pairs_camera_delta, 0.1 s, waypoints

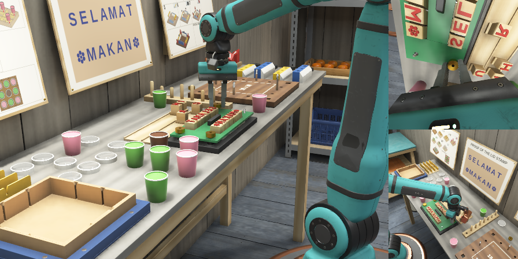R 68 -79 1528, 1 95 31, -100 2 -2, 23. Camera 455, -1 -95 -31

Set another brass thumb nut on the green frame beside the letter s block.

position x=+0 y=+2 z=+0 rotation rx=+0.5 ry=+42.9 rz=+14.1 grip=-8
